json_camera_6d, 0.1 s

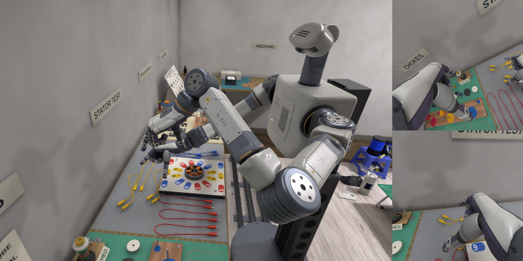R -172 155 899, -44 90 -4, -85 -40 35, 72, tips 15 -12 123, 16 105 124, 6 43 75, -10 40 67, -22 39 60. L -97 50 661, -3 88 48, 100 -1 9, 72, tips 15 12 123, 15 -105 124, 6 -43 75, -10 -40 67, -21 -39 60. Base. Camera 744, 3 -88 -48
{"right": {"position": [-0.172, 0.155, 0.899], "rotation": [-0.299, -0.189, -0.935, -0.847, -0.399, 0.352], "gripper": 0.072, "thumb": [0.015, -0.012, 0.123], "index": [0.016, 0.105, 0.124], "middle": [0.006, 0.043, 0.075], "ring": [-0.010, 0.040, 0.067], "little": [-0.022, 0.039, 0.060]}, "left": {"position": [-0.097, 0.050, 0.661], "rotation": [-0.089, -0.483, 0.871, 0.996, -0.015, 0.093], "gripper": 0.072, "thumb": [0.015, 0.012, 0.123], "index": [0.015, -0.105, 0.124], "middle": [0.006, -0.043, 0.075], "ring": [-0.010, -0.040, 0.067], "little": [-0.021, -0.039, 0.060]}, "base": [0.000, 0.000, 0.000]}

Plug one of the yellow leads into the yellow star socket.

{"right": {"position": [-0.162, 0.159, 0.908], "rotation": [-0.422, -0.236, -0.875, -0.801, -0.354, 0.482], "gripper": 0.072, "thumb": [0.015, -0.012, 0.123], "index": [0.016, 0.106, 0.124], "middle": [0.006, 0.043, 0.074], "ring": [-0.010, 0.040, 0.066], "little": [-0.021, 0.039, 0.060]}, "left": {"position": [-0.097, 0.050, 0.661], "rotation": [-0.089, -0.484, 0.871, 0.996, -0.015, 0.093], "gripper": 0.072, "thumb": [0.015, 0.012, 0.123], "index": [0.015, -0.106, 0.124], "middle": [0.006, -0.043, 0.074], "ring": [-0.010, -0.040, 0.067], "little": [-0.022, -0.040, 0.061]}, "base": [0.000, 0.000, 0.000]}
